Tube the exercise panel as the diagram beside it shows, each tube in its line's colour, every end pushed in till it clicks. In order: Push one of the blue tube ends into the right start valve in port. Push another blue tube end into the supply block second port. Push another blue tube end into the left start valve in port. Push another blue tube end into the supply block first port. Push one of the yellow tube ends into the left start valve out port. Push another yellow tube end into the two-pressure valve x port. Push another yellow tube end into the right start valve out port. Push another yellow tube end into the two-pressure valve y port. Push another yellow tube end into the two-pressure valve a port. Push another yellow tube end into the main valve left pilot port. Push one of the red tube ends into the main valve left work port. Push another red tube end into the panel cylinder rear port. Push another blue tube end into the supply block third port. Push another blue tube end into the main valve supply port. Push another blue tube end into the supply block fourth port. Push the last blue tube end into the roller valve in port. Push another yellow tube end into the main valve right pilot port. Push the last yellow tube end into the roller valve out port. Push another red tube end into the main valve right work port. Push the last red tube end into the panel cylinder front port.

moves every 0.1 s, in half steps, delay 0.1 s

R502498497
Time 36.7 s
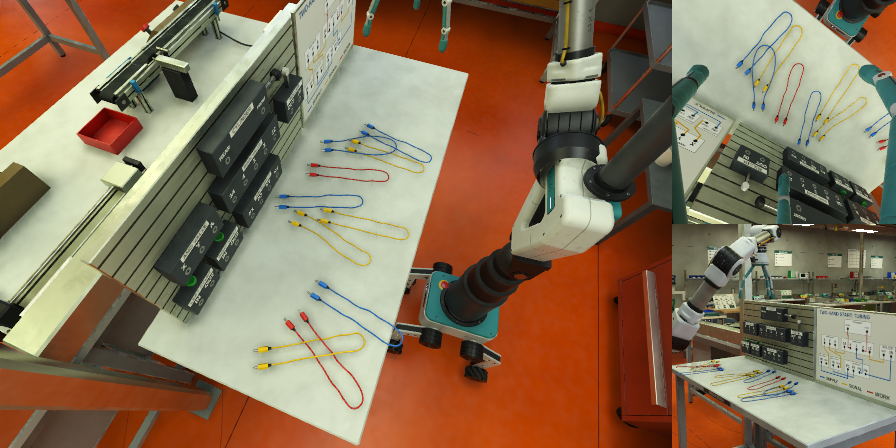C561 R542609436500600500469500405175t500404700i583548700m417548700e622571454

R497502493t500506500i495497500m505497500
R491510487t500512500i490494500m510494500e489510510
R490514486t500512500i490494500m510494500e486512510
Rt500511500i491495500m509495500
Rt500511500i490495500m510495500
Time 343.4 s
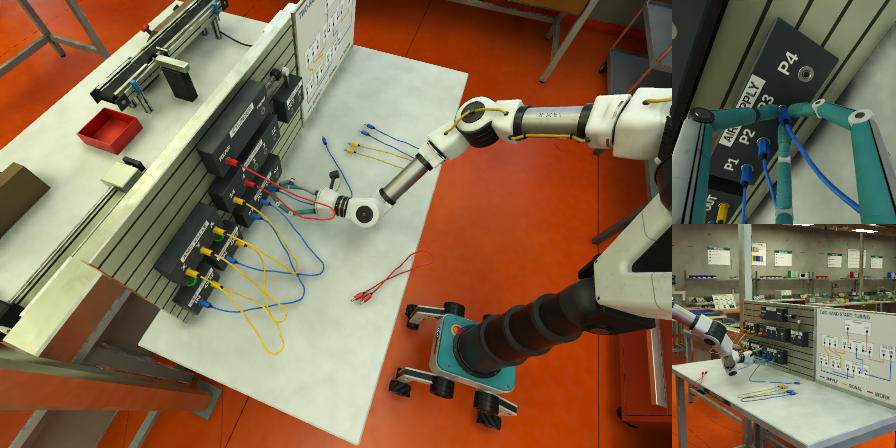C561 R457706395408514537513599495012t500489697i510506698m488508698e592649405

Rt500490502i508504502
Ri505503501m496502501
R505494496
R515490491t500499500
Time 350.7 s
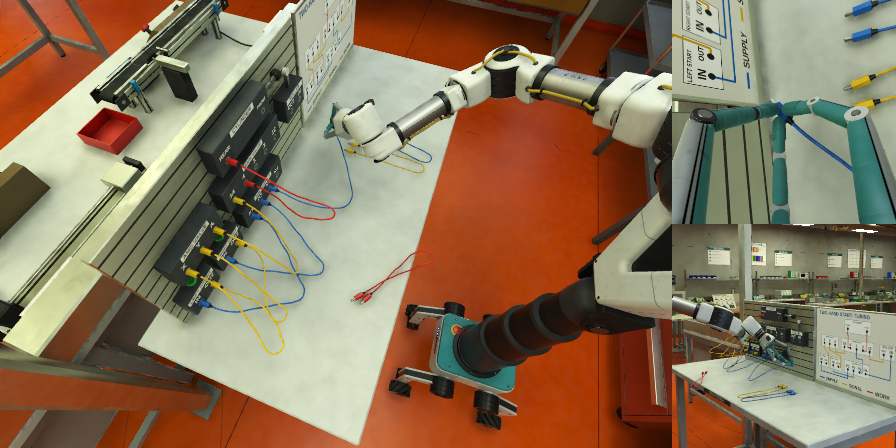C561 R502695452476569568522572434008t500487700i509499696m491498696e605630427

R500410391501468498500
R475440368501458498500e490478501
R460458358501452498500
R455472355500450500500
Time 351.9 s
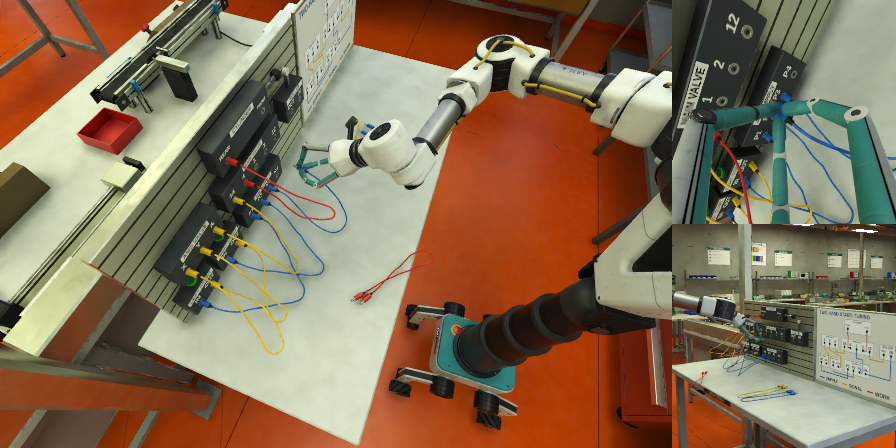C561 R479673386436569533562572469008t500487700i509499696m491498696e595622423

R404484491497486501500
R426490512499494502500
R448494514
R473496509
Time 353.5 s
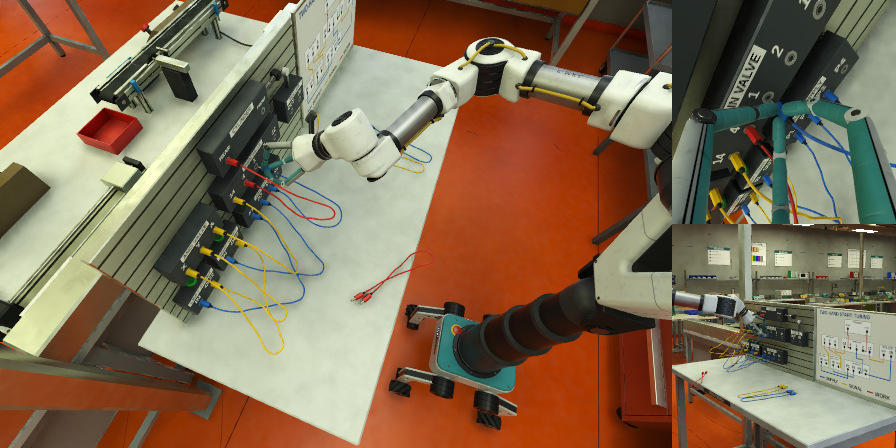C561 R459671385432569525565572476008t500487700i509499696m491498696e586619415

R485492502
R486494503
R486494503
hold
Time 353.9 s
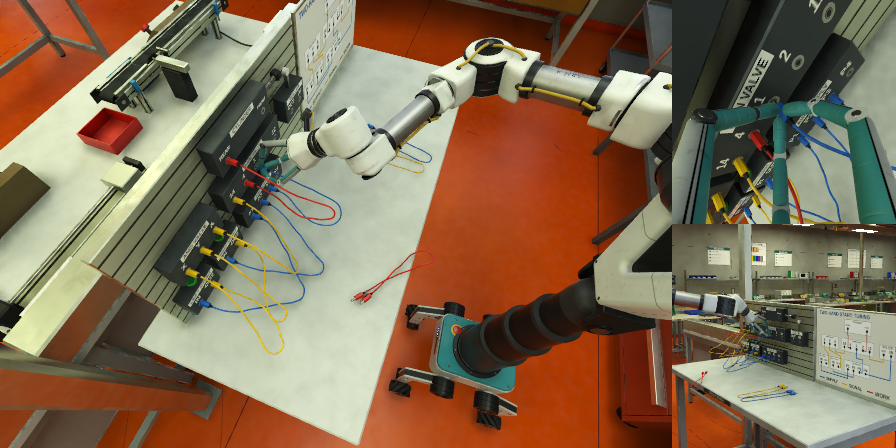C561 R456671386432569524565572476007t500488700i509500696m491499696e585618414

hold
R496496500t500498500
hold
Rt500497500
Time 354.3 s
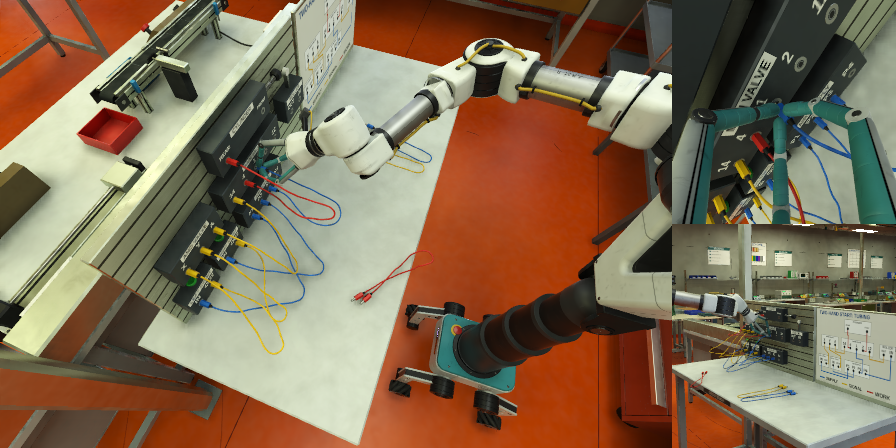C561 R456671386432569524565572476008t500487700i509500696m491500696e584618414

Rt500499500
R498496499502500504500i490497496m510498496
R501498498503500507500t500501500i500500501m500500501
R504502498507502519500t500499500i501500500m499500500
R508510495514502537500i501500500m499501500
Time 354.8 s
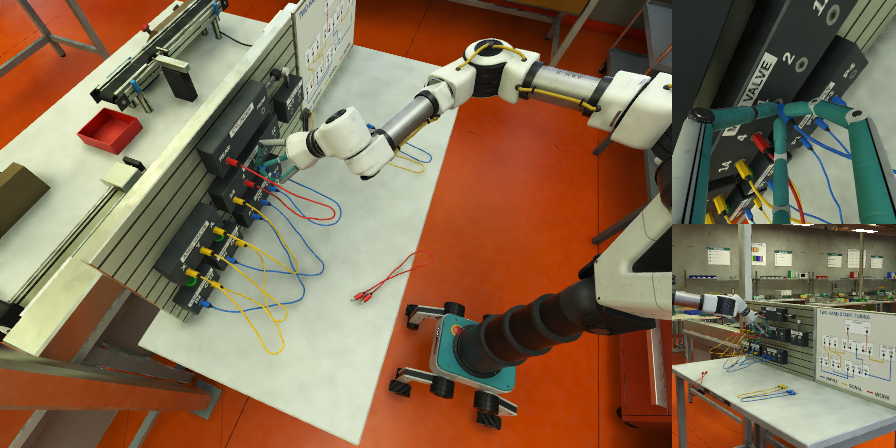C561 R456670387431568525564574477010t500486700i509501697m490500697e585619414

R513518494520504555500t500497500i502501500m498501500
R514522492525504568500m498501500
R513522491525502568500t500499500i501501500
R511522490524502563500m500502500
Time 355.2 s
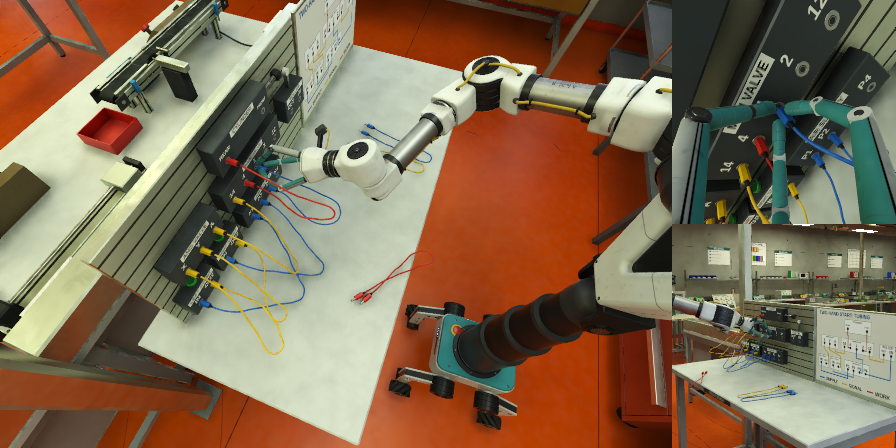C561 R456671387415541534538591485015t500483700i511502697m488500697e590629415

R508516491518500547500
R505510492510500530500
R503502495i499500500m502502500
hold
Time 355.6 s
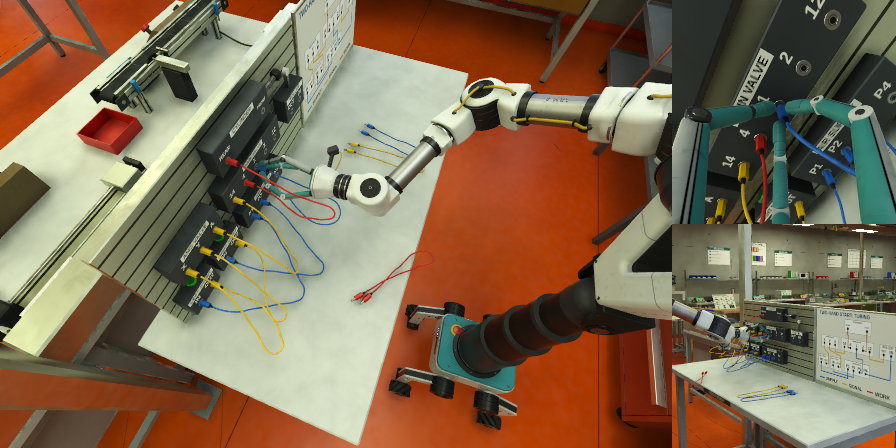C561 R456673386408515537514599494016t500483700i512502697m487502697e593642412

R502496497502500501500i498500499
Ri497500499
Rm502500499
Rt500503500i502507503m498507503
Rt500506500i503507503m497507503
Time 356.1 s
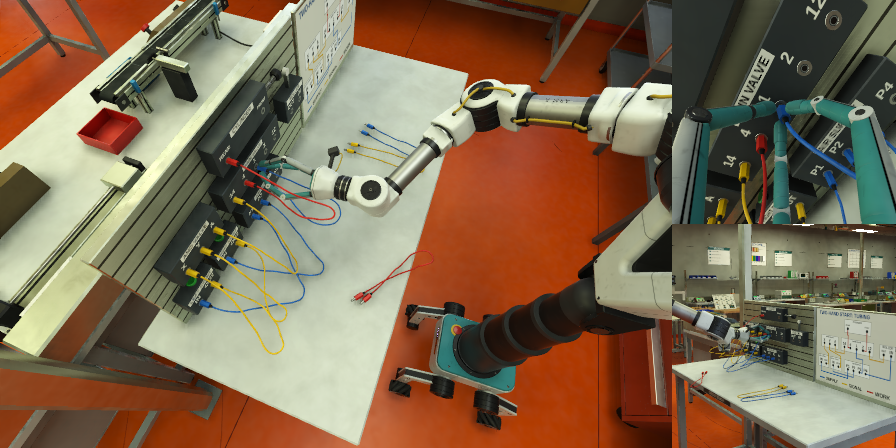C561 R456672386408514537513599495015t500483700i512502697m488503697e594642412

R501498498m497505502
Rt500502499i497499499m503498499
Rt500509496i486492495m515491495
R498498499t500518492i475485489m525485489
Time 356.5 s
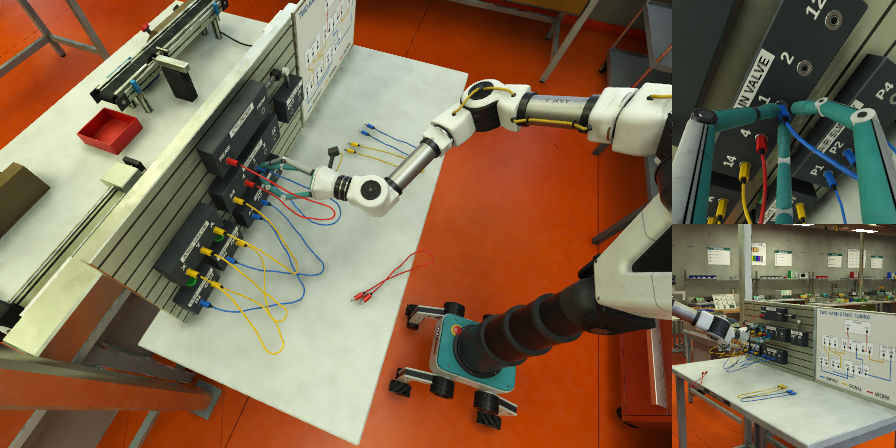C561 R456672386408514537513599495014t500488699i512507699m487507699e594642412

R496496500t500524489i471483485m529483485
R492494502t500523490i472484486
R486494503
R480494506t500521492i473483486
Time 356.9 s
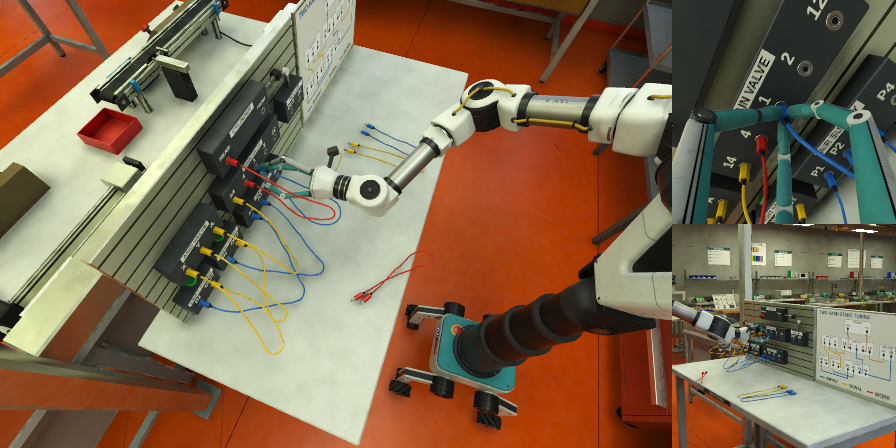C561 R456672387408514537513599495006t500492697i508506697m491506698e593642411

R473494509t500520492e485490493
R470496510e486492491
R469496511e486490491
hold
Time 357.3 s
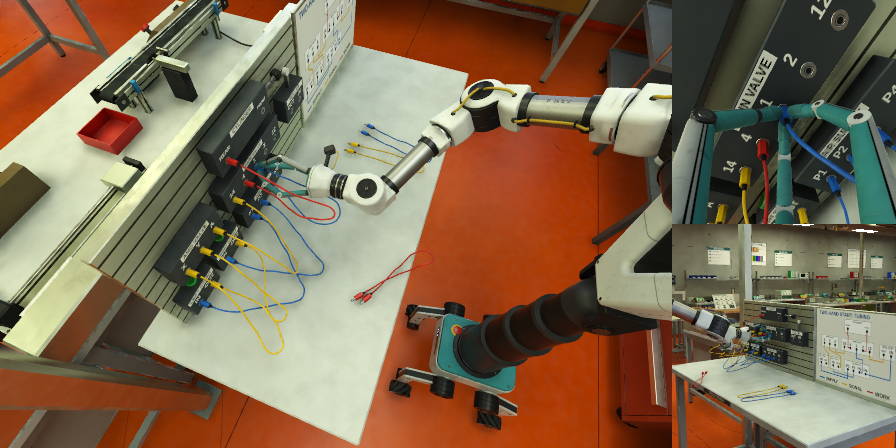C561 R454672387408514537513599495006t500492697i508506697m492506697e592641411

R480498509
R491498504
R500498500
R506500499
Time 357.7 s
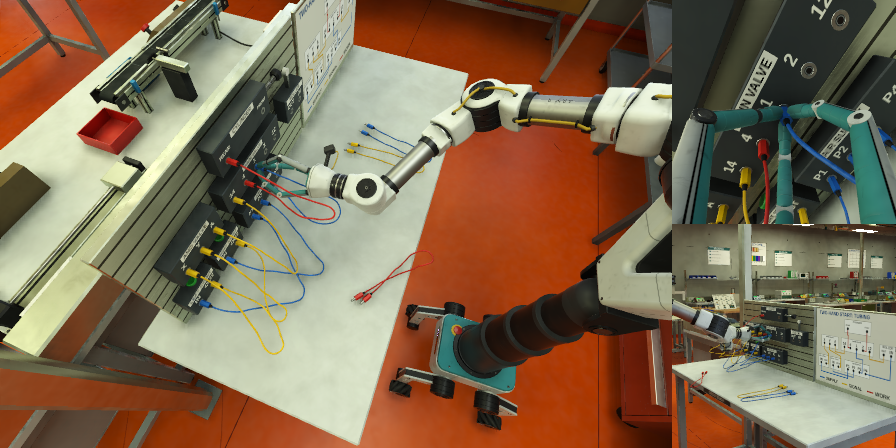C561 R454672387408514537513599495006t500492697i508506697m492506697e592641410

R508500495
hold
Rt500522491i473484486
R505498496
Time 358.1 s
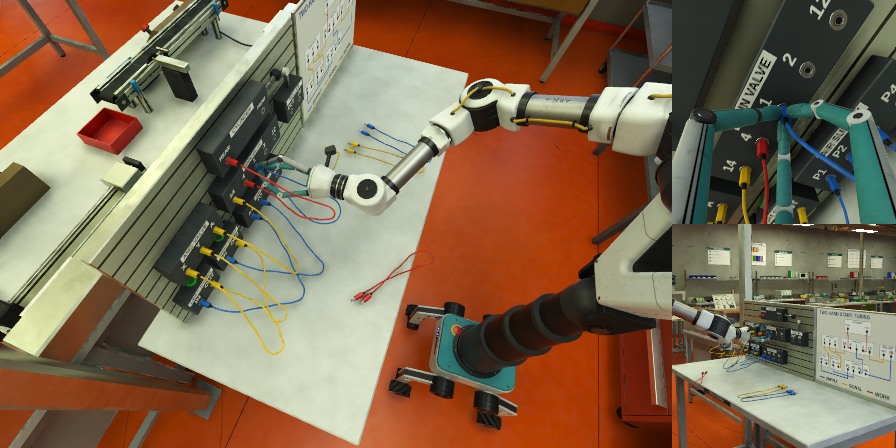C561 R454672387408514537513599495006t500492697i508505697m492505697e592641411

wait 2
Rt500511496i486492494m514492494
Rt500499500i500500501m501500500
Ri501500500m499500500
Rt500499500i501501500m499501500
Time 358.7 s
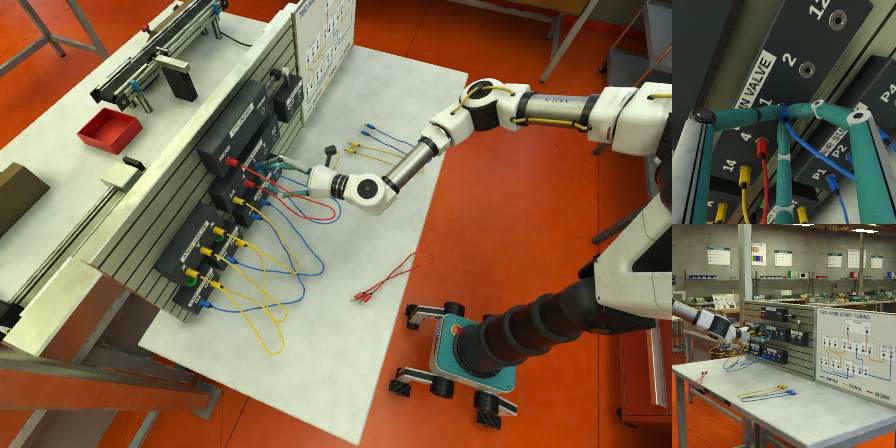C561 R454672387408514537513599495009t500490697i510506698m490506698e593641411

Rt500499499i501501499m499501499
Rt500498500i502501500m498501500
Rt500490501i508505501m492505501
Rt500489502i509505501m492505501
Rm493504501
Rt500496501i504502501
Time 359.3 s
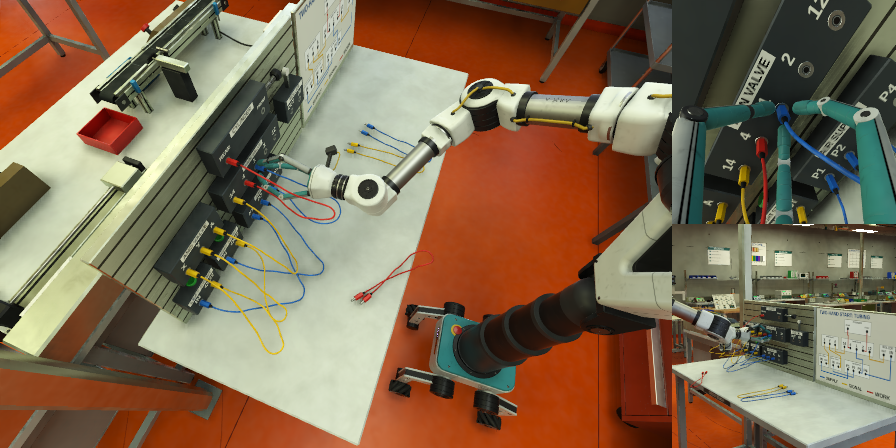C561 R455672387408514537513599495028t500480698i517510699m483510699e593641411

R508492495m498501501
R518486490
R537478486
R558468480
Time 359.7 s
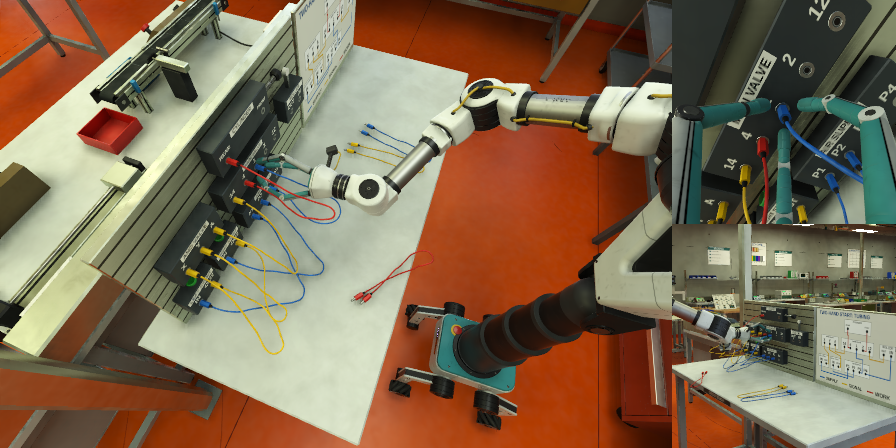C561 R456671387408514537513599495036t500476699i521512700m479512699e593641412

R588472485499502497500
R618486497497502493500e562494556
R633510525495504490500e583492567
R632526558492506486500e596486573
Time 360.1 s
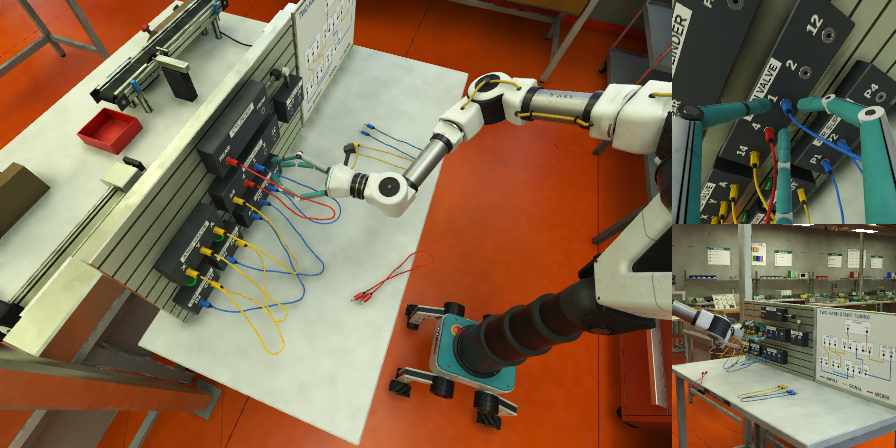C561 R468668384408516537515599494036t500476699i521512700m479512700e600641418

R617538588490508482500e603478573
R602542608490510479500
R591544617489510476500
R587542620489508476500
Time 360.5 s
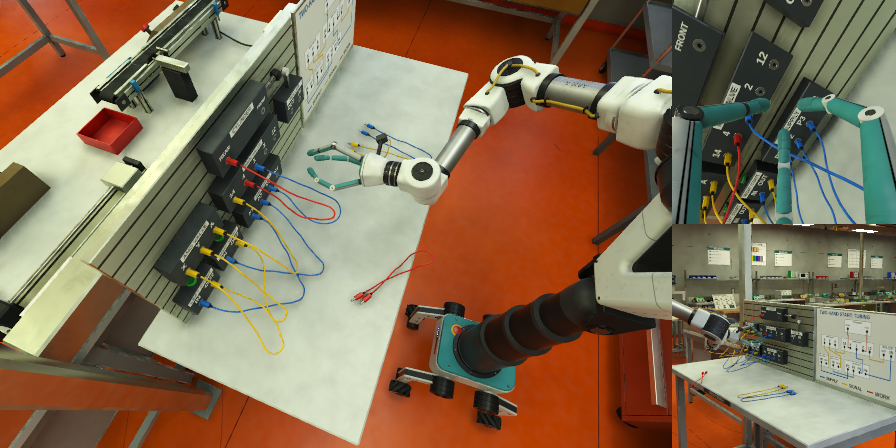C561 R489674397412527539524596488036t500476699i521512700m479512700e617638430

R586542621487508475500
R586544621487508475500
R585544623487508475500
R585544623489508476500e594440531
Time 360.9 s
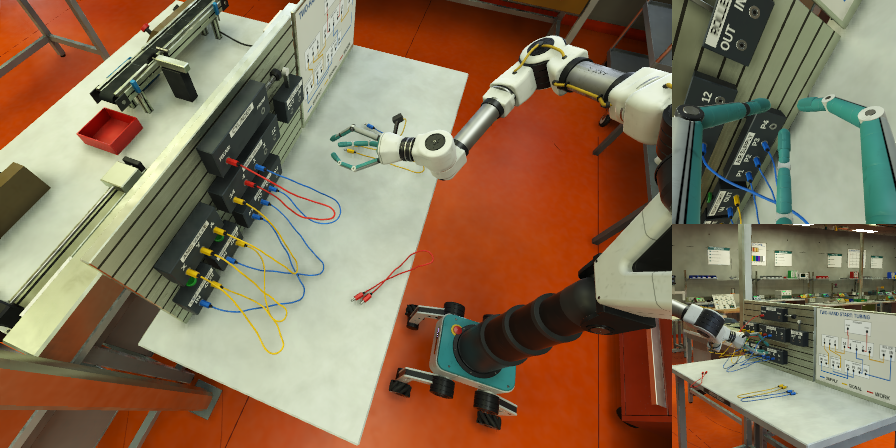C561 R505683418419542541536591480036t500476699i521512700m479512700e635630439

R585542623489510476500e593442526
R585542623489510476500e585446519
R585548620487508475500e578456512
R582556616489508476500e568462508
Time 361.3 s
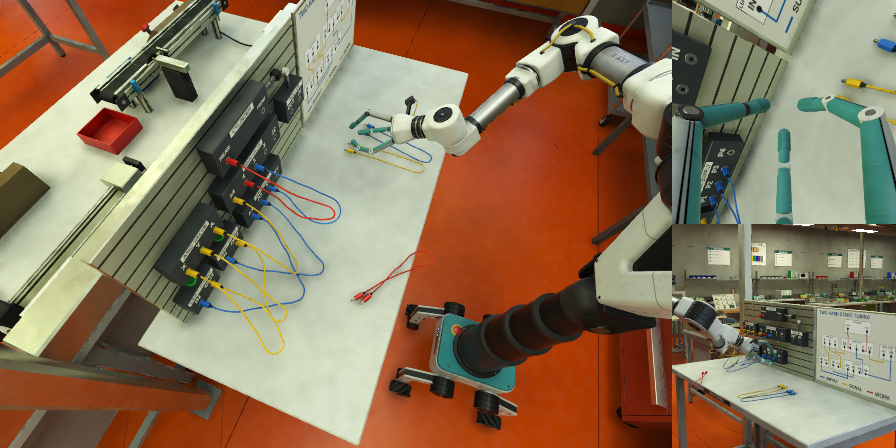C561 R520692439427555541547583471036t500476699i521512700m479512700e650621443

R573566601490506479500e547474504
R561574579492506483500
R544570554494504487500
R532558535
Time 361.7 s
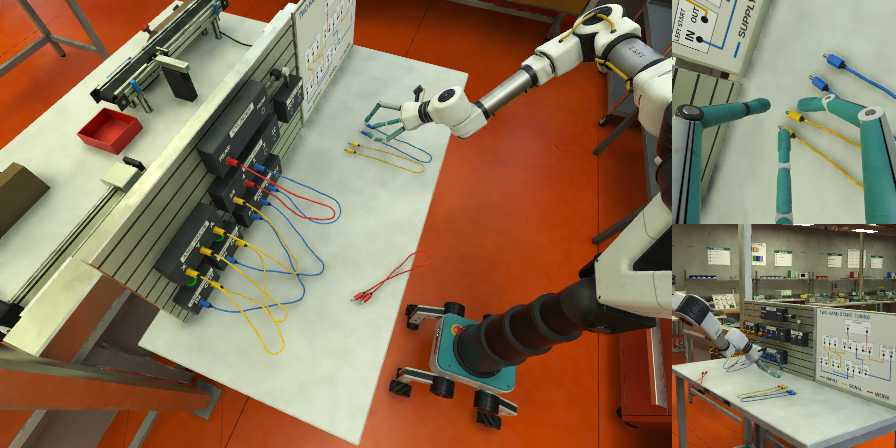C561 R534704457436566540556575464036t500476699i521512700m479512700e660616444

R520538520499502494500
R512520508
R504504500
hold
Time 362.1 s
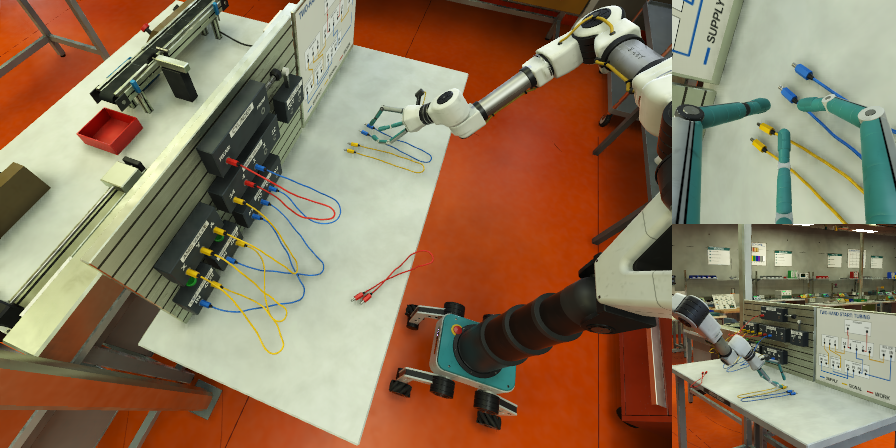C561 R538712463440569540558572462036t500476699i521512700m479512700e660617444

hold
R491504506t500502500i497498500m503498500
R482514517t500505500i496497500m504497500
R470526528i496497500m504497500
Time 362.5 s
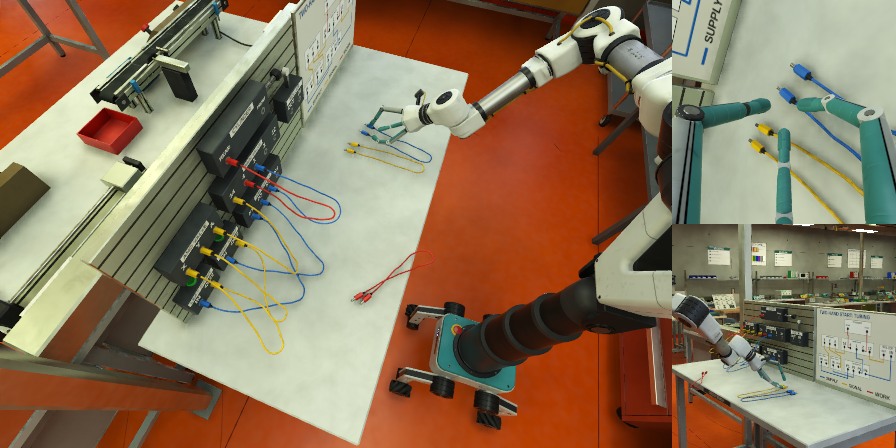C561 R538713463440569540558572462033t500477699i519511700m481511700e660617444

R465532532t500501500i498499500m502499500
R469532526500498500500t500506498i491495497m509495497
R478530519t500502500i499500500m501500500
R489524510t500504499i495497498m505497498
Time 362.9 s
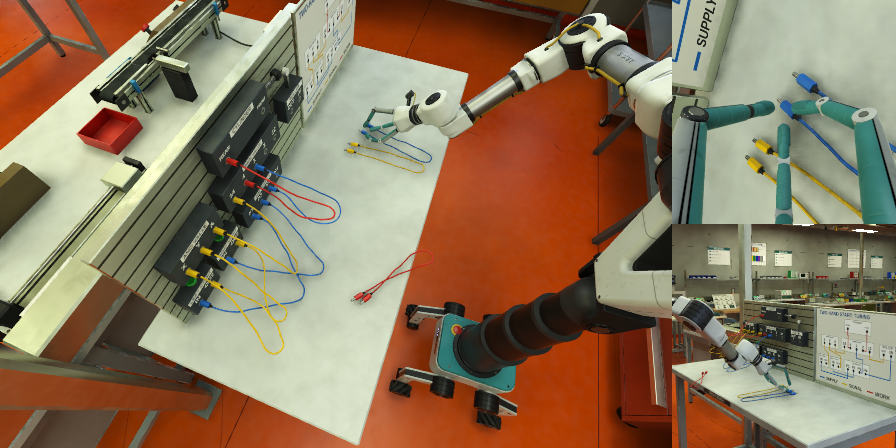C561 R532719468440570539558572462017t500483698i512507698m488507698e654621443

R493518503t500498501i504502501m496502501
R498510499i503502501
hold
R501500498m498502501
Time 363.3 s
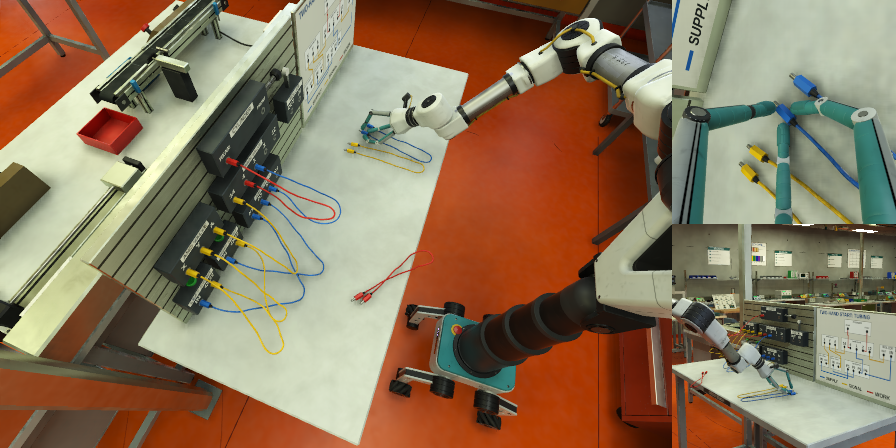C561 R531722470440569539558572463020t500482699i514507698m486507698e652623443

hold
Ri503503502m498503502
hold
Rt500505500i481490492m520490492
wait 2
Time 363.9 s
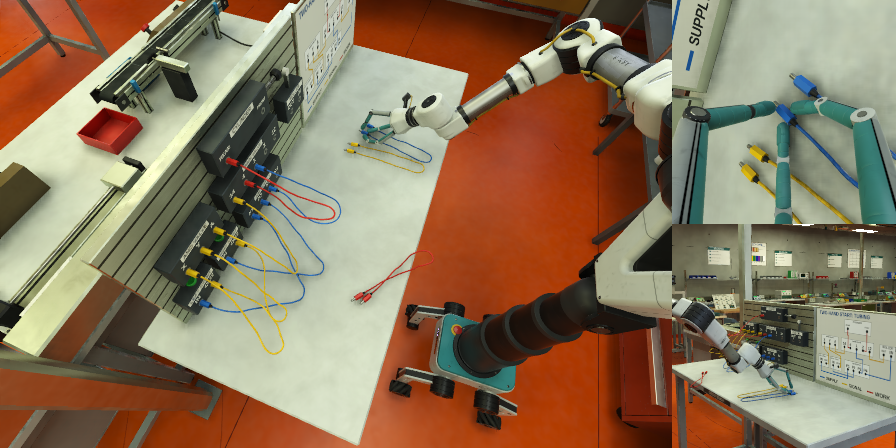C561 R531722470440569539558572463016t500483699i512506698m488506698e652624443

Ri487500496m512501496
Ri487501496
hold
Rm512500496
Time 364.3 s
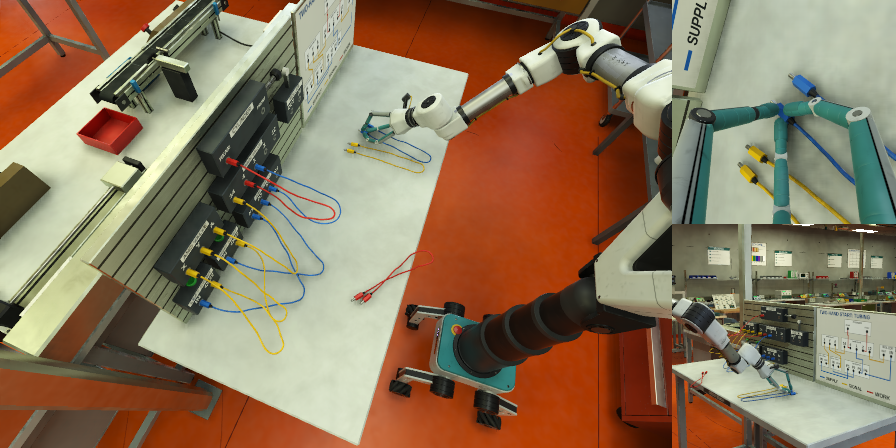C561 R531723470440570539559572463008t500487699i509501696m491501696e652624443

hold
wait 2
Ri480492491m520492491
hold
Ri480493491m520493491
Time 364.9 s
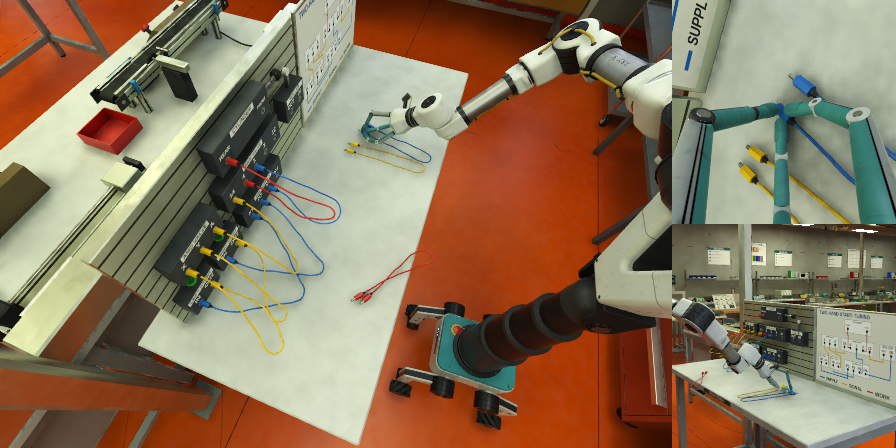C561 R531723470440570539559572463008t500487699i509501696m491501696e652624443

Ri480496492m520497492
hold
Rt500502500
hold
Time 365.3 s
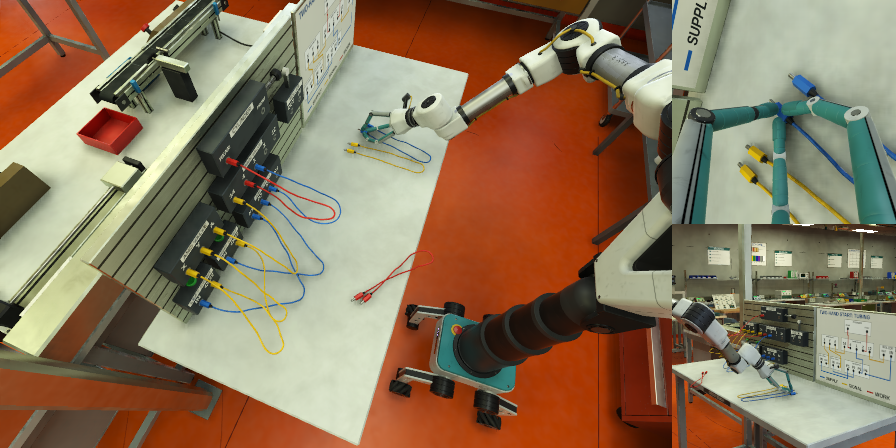C561 R531723470440570539559572462009t500486699i509499696m491499696e652624443

hold
hold
R505480496500502500500
R509460494
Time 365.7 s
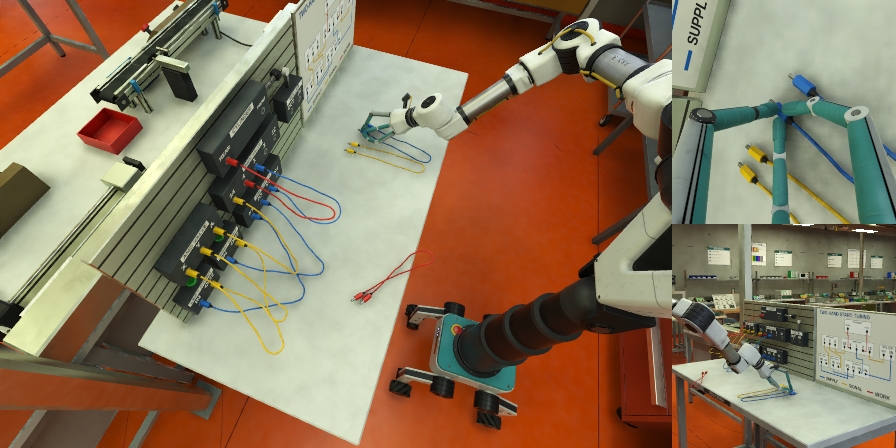C561 R531723470440570539559572462008t500487700i509499696m491499696e652624443

R519430488
R530404483
R544376476500498500500
R550356470
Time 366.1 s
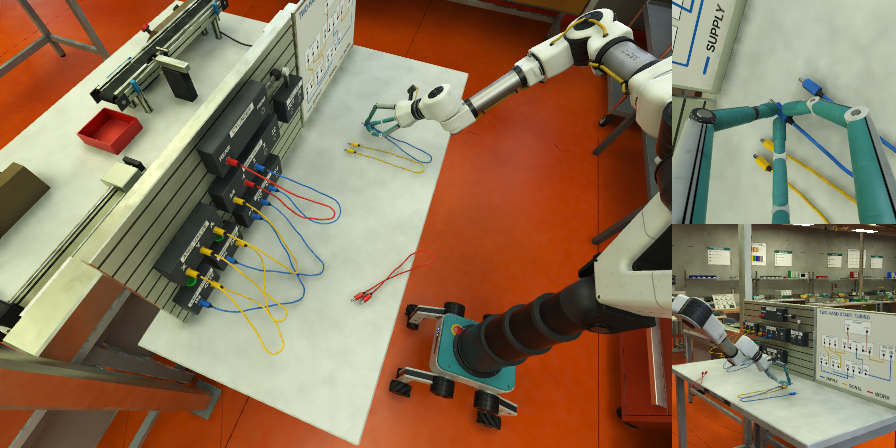C561 R534711468440569540558572462008t500487700i509499696m491499696e656619444

R551344464500496500500
R544340457500496500500
R529342447500494500500
R511344434
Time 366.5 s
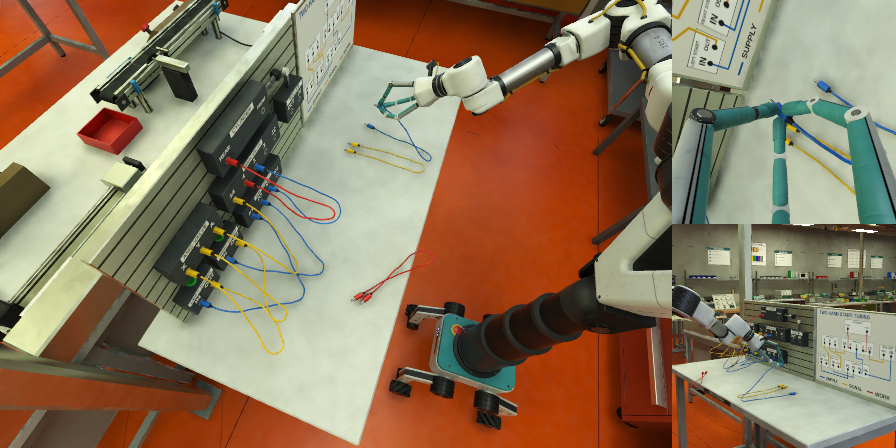C561 R542685462439569538559572463008t500487700i509499696m491499696e671608444

R494352420500494500500
R480366404
R461408385500496500500
R443454366500496500500e404518513
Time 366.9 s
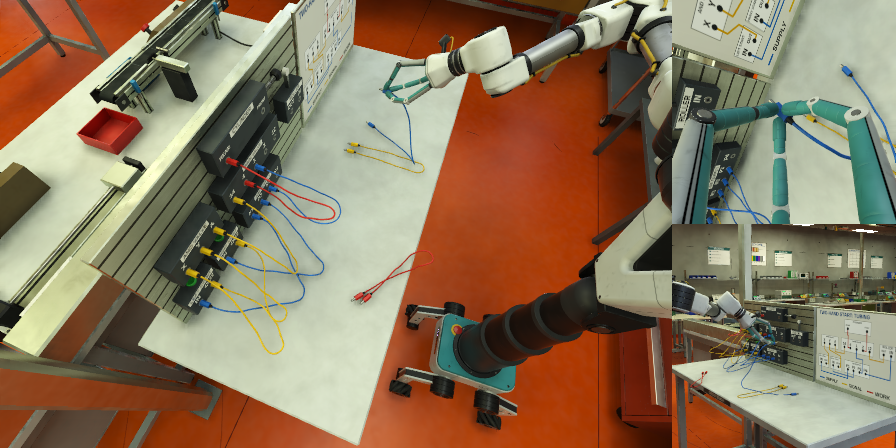C561 R541661449437569536559572465008t500487700i509499696m491499696e675603443

R428494357
R420514354501496498500
R418526353
R416532356500496500500e345542480
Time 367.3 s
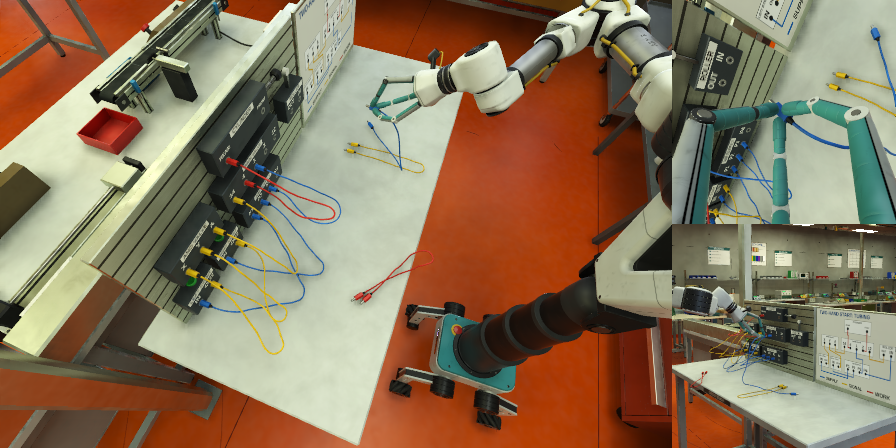C561 R528660425437569535561572466008t500487700i509499696m491499696e655608445

R410552377500496500500
R400570403500494500500
R393596437500492500500
R390610461499490502500
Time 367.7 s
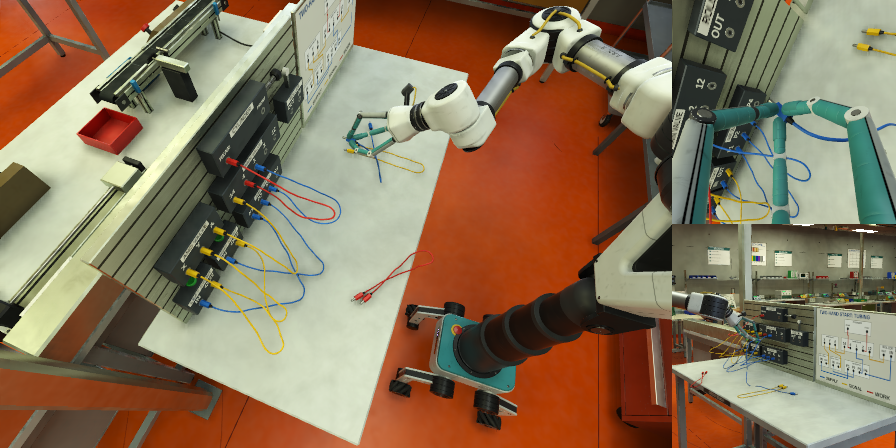C561 R512669406437570534562572468008t500487700i509499696m491499696e629615441

R389618477501490503500
R390620482501488503500
R388620483501488503500
R387612487499490502500
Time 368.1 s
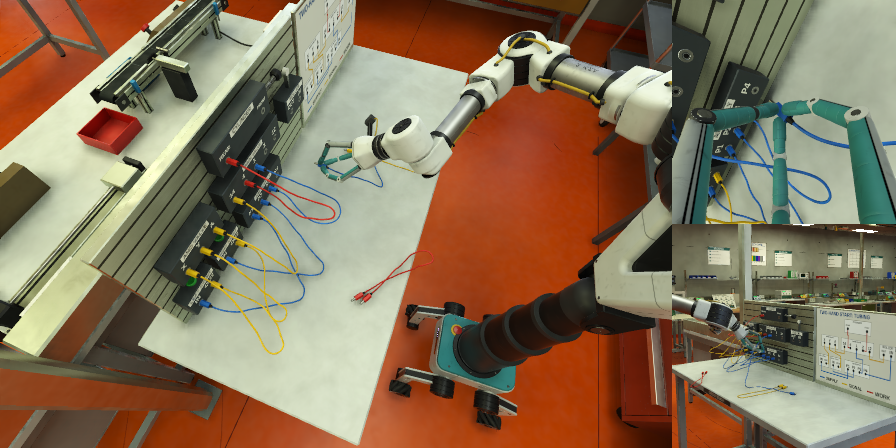C561 R492690402435570530563572471008t500487700i509499696m491499696e614626433

R391584500499492502500
R403552512
R424520518
R446504518
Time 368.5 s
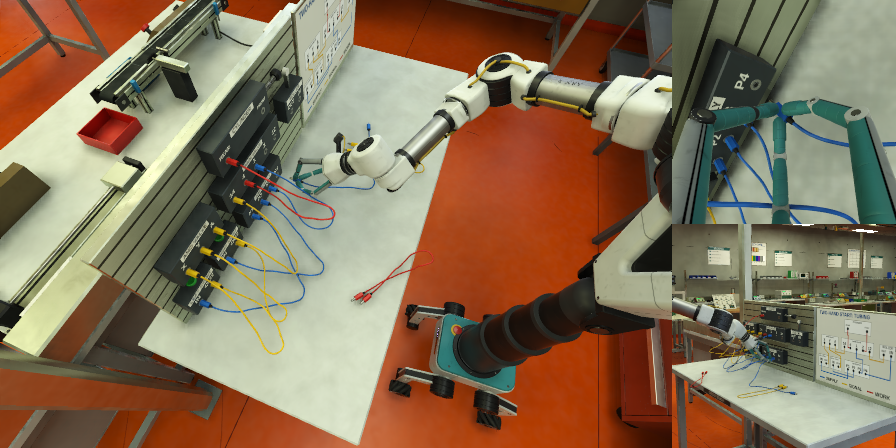C561 R474704402433570527564572474008t500487700i509499696m491499696e602633424

R469496511
hold
hold
hold
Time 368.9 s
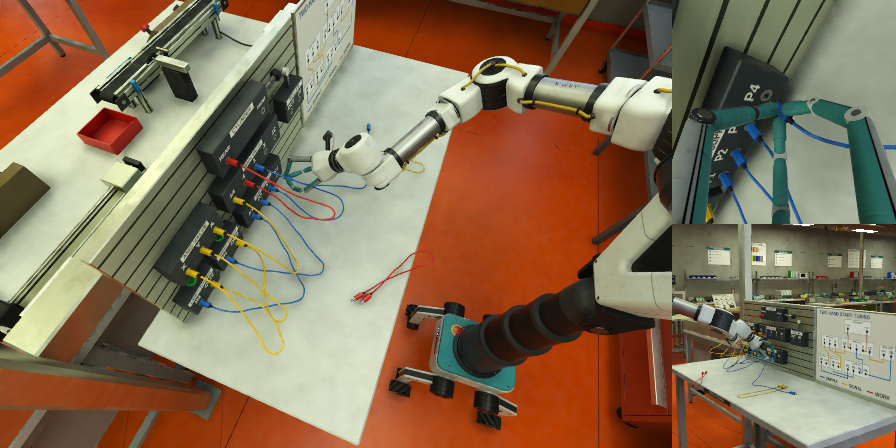C561 R468704404433569527564572474008t500487700i509499696m491499696e598633421

hold
hold
hold
hold
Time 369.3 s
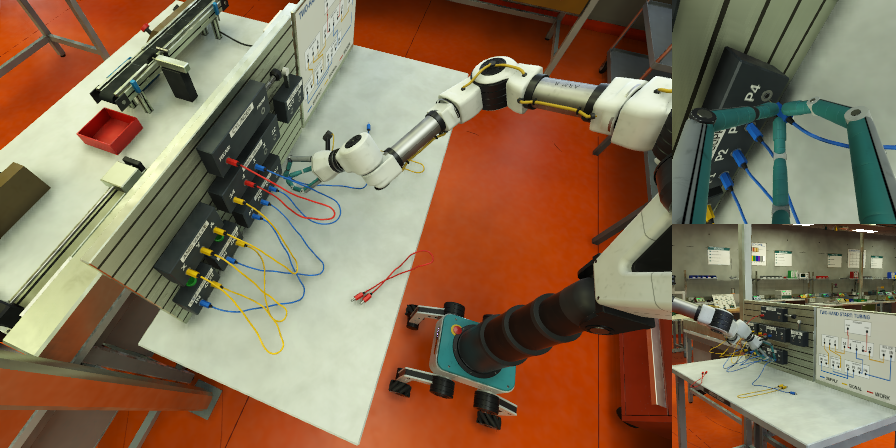C561 R468704404433569527564572474008t500487700i509499696m491499696e598633421

hold
hold
hold
R497498501501502498500
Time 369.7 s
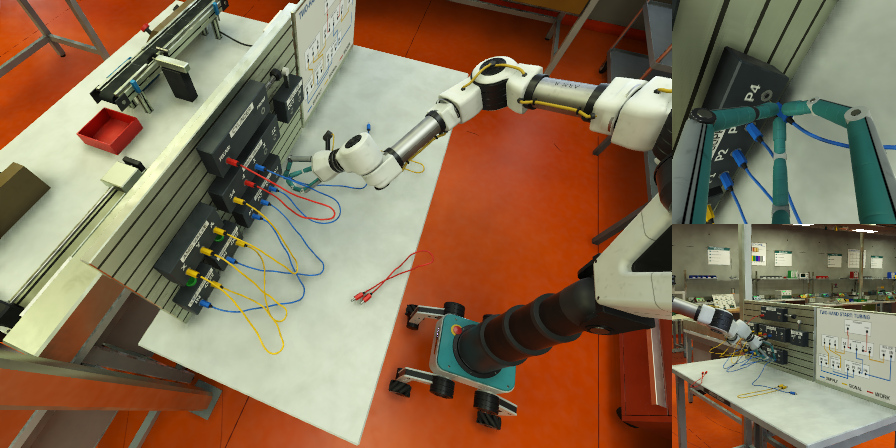C561 R468704404433569527564572474008t500487700i509499696m491499696e598633421

R492500502
R486500503
R486498503500502500500
R485494505
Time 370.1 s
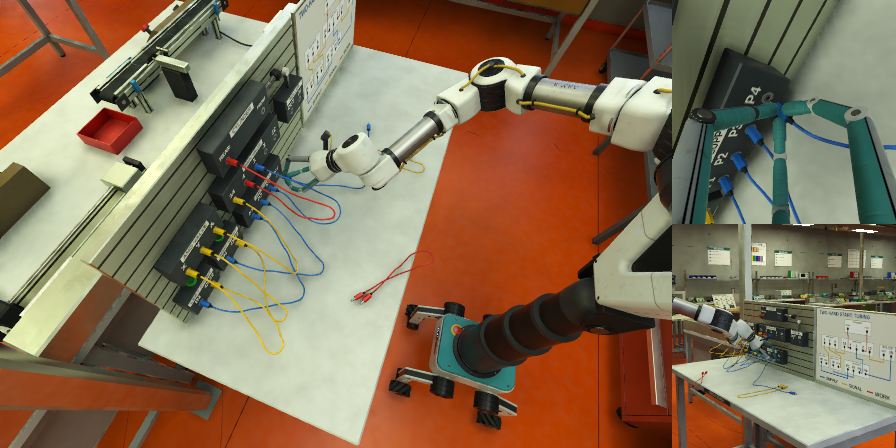C561 R466705405434570527564572473008t500487700i509499696m491499696e597633420

R485492505
R485494502
R486494503
R489494502
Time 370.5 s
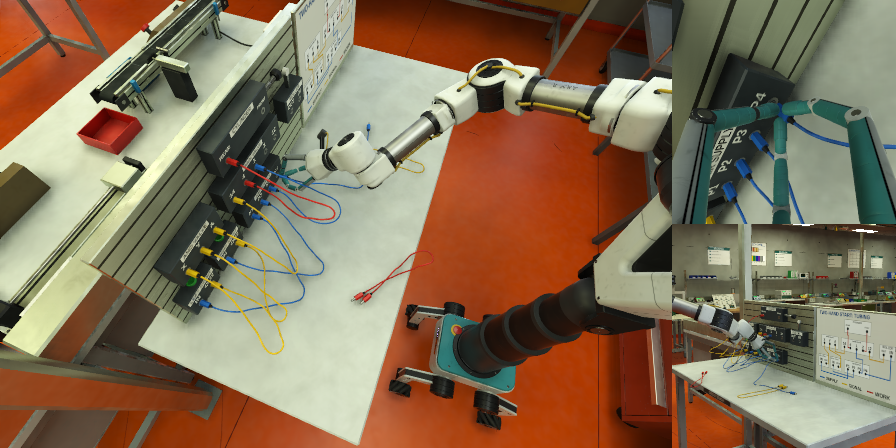C561 R464705406434570528564572473007t500487700i509499696m492500696e595633418

hold
hold
hold
hold
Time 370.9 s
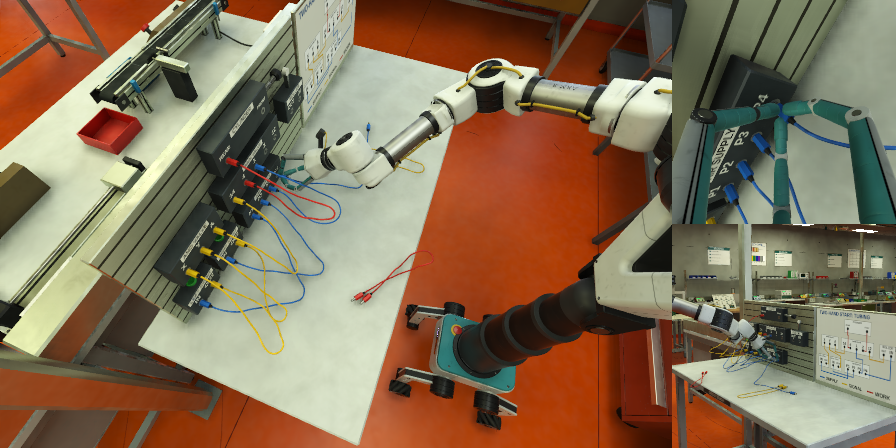C561 R464704406434570528564571473007t500488699i509500696m492501696e594633418

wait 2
Rt500499500i481495492m518495492
R500496500502500504500i491498497m509498497
R503498499505500510500t500500501i500500501m500500501
R506506499512500529500t500499500i501500500m499500500
